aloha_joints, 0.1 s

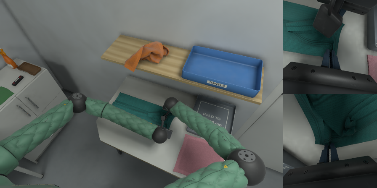R joints 89 56 -114 100 -115 52 65, 822 -384 18, 35 0 -94, 15 99 5, 7. L joints 73 -7 -102 88 36 -83 95, 676 -363 19, 59 -5 -80, -15 -99 -5, 5. Torso joints 683. Base. Camera 170 -420 1072, 57 22 -79, 27 -96 -7
[1.281, -0.120, -1.785, 1.535, 0.634, -1.457, 1.651, 0.05, 1.554, 0.984, -1.996, 1.754, -2.002, 0.914, 1.130, 0.06, 0.683, 0.000, 0.000, 0.000]

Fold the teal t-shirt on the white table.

[1.280, -0.118, -1.786, 1.533, 0.636, -1.456, 1.648, 0.06, 1.551, 0.980, -1.996, 1.750, -1.998, 0.913, 1.129, 0.06, 0.683, 0.000, 0.000, 0.000]
